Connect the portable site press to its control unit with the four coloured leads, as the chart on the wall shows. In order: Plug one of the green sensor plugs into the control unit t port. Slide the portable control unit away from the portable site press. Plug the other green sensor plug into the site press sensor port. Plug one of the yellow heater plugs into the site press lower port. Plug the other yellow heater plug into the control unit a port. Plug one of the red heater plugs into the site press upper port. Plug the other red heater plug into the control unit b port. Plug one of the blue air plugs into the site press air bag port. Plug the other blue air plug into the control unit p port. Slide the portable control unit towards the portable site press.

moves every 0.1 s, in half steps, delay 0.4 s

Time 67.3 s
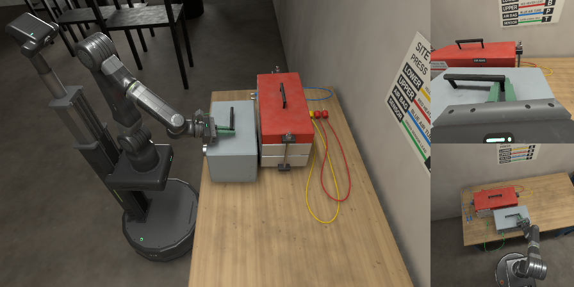C547 R499685434596528510510500401010e383601457

Re465544517
Re467544515
Re469544513
Re469544513
Re471546511
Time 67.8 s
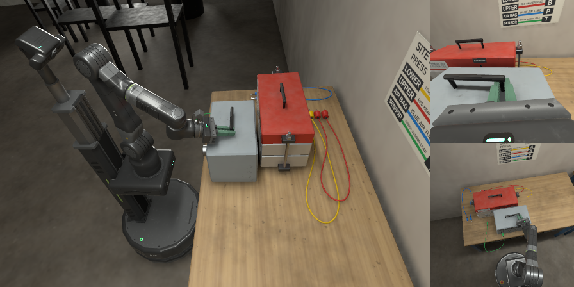C547 R499685434596527510510500401010e374612462

Re475540508
Re480532506
R498484500e486524505
Re488518505
hold
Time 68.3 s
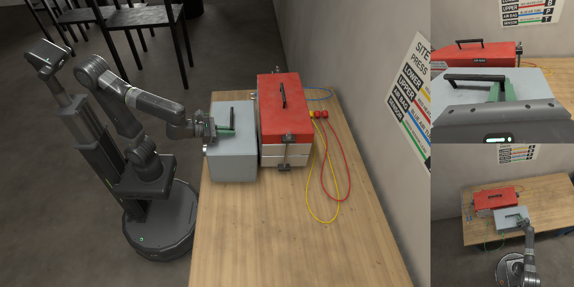C547 R499685434596527510511500401010e368624464

Re492510503
hold
hold
hold
R497484508
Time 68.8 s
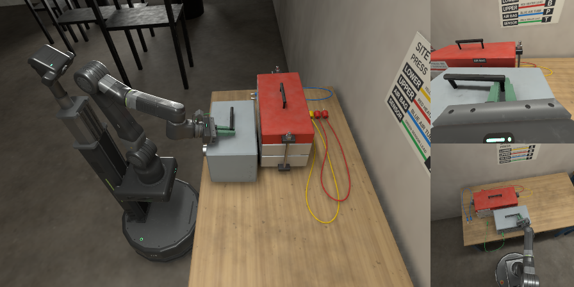C547 R499685434596527510511500401010e365628465

R497482514
R498482520
R496482524
R496482524
hold
hold
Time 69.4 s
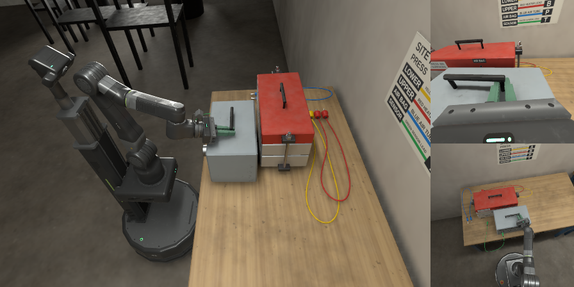C547 R499685434596527509509500400010e364629465

R492482521
R486484517
R479484514
R475482512
R477484512
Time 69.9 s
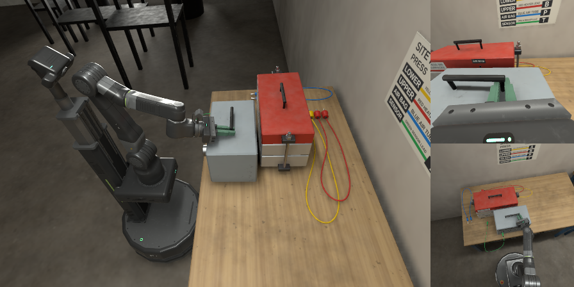C547 R499685434596527507508500400010e363629464

hold
hold
hold
R477482512
R469482509
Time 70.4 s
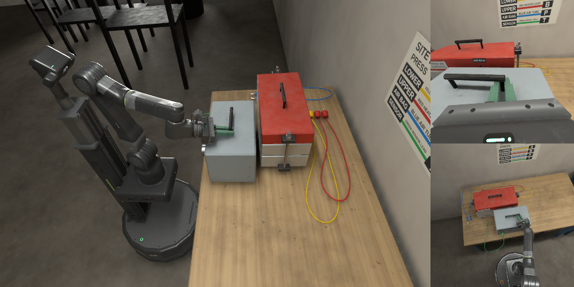C547 R498685434596526508509500400010e363629466

R460482506
R458482506
R458484506
R460484506
R468484507
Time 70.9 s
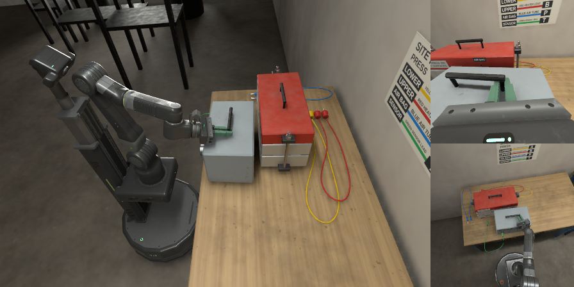C547 R495685434596526509509500400010e361630467

hold
hold
hold
R495496507
R500506504502498496515
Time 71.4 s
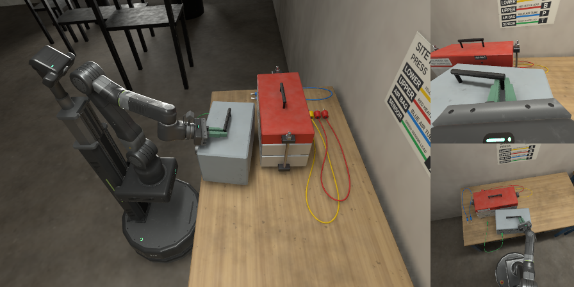C547 R491684433596527509509500400009e358630469

R502508502
hold
hold
hold
hold
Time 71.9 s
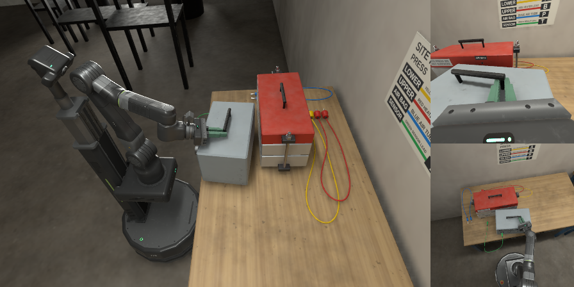C547 R491684433596525510510500400009e360630469

R500506500
hold
hold
hold
hold
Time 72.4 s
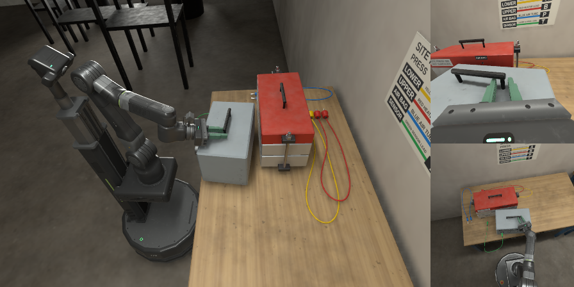C547 R491685433596525510510501401024e360630469

hold
hold
R502502500
hold
R500500500
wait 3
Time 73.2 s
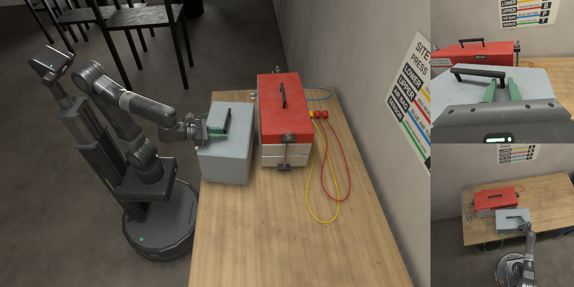C547 R491686433596525510510501401024e361630469

R502500498 B499501500
R503500494 B499503500
R503498492 B498504500
R505498490 B497505500
R505500488 B497506500
R507500485 B497508500
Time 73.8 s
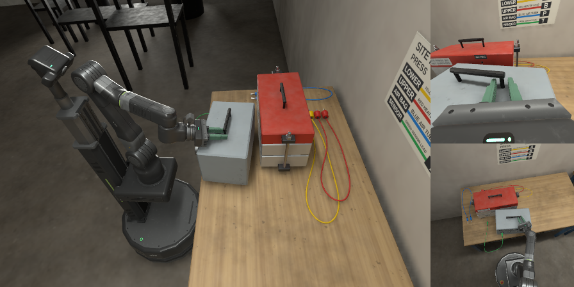C547 R491686433596525510510501401024e361630469

R509500483 B496509501
R508500481 B495510501
R508498477 B494511500
R510500475 B494512500
R510500475 B494512500
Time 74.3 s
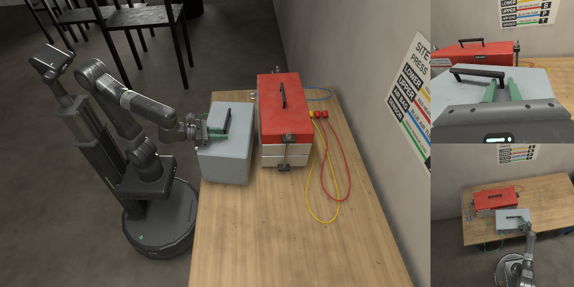C547 R492686433596525510510501401024e364629472

R510500473 B493513500
R511498471 B493514500
R511498471 B493514500
R513500471 B493514500
R513500469 B492515500
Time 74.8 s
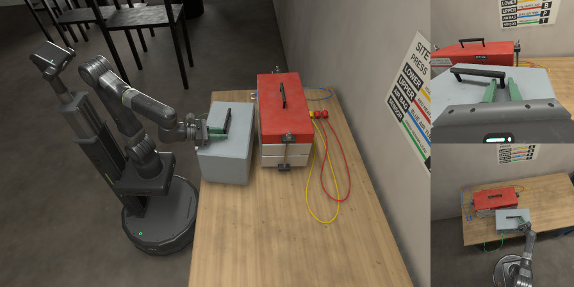C547 R491686433596525510510501401024e367628476

R511500471 B492515500
R511498469 B492515500
R511500469 B493515501
R511500469 B493515501
R512500471 B493515500
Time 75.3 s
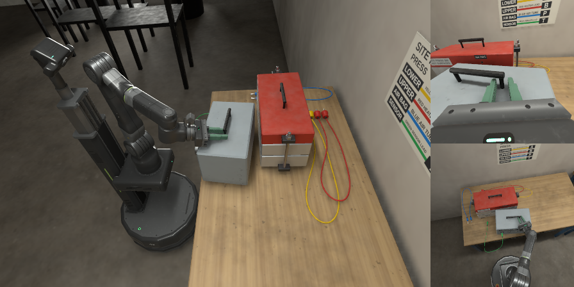C547 R491686433596525510511501401024e370627480

R512500471 B493515500
R512498473 B493514500
R510500473 B493513500
R508498475 B494512500
R508500477 B494511500
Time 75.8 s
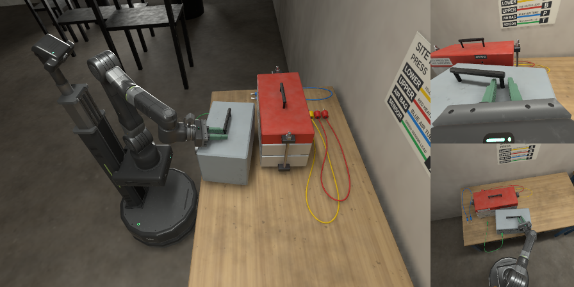C547 R491686433596525511511501401024e373627484

R510500479 B495510500
R508498481 B495510500
R507500483 B496509500
R505498488 B496507500
R505498490 B497506500
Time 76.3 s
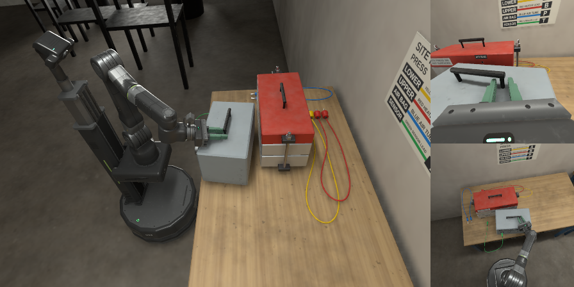C547 R491686433596525510511501401024e375628486

R503500492 B497505500
R501500494 B498504500
hold
R500498498
hold
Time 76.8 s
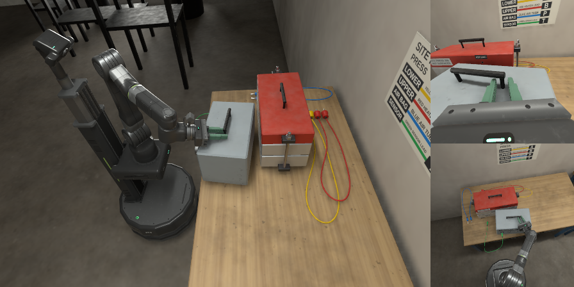C547 R491686433596525510511501401024e376628487

R500500500
hold
hold
hold
R504498500500506498500
R508498499500514496500
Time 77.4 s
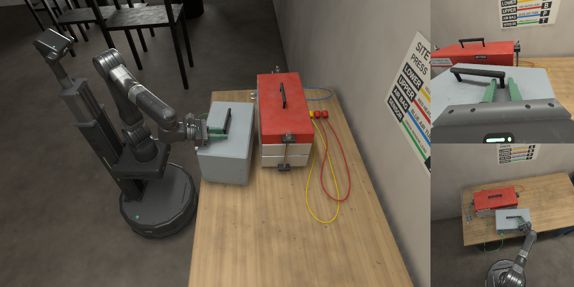C547 R491686433596525510511501401024e376628487

R510498499499522492500
R512498497499526492500
R512498495497528492500
R512498497497526492500
R510498497499522492500
R508498497499518494500
